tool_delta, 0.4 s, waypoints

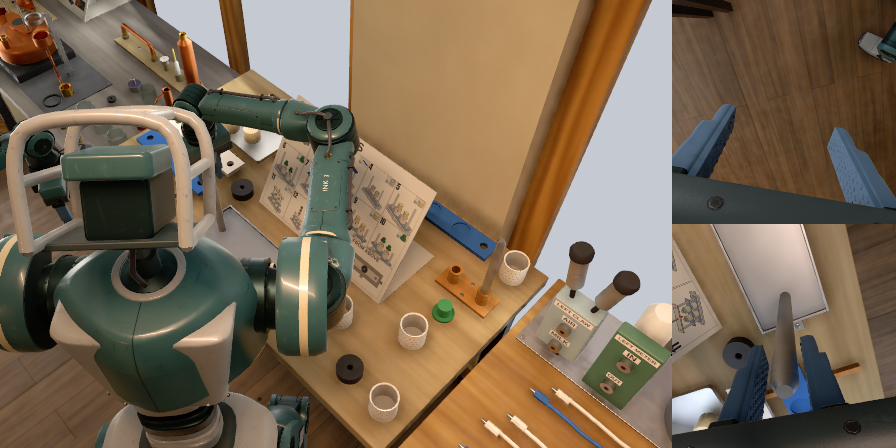R -276 1011 935, 1 100 1, -81 1 -59, 28. L -591 1060 886, 0 100 -1, 29 -1 -96, 76. Base. Camera 1213, 0 78 62, 100 0 0

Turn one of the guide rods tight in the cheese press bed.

R500501501500500532472 L500500500500500500500 B500500500
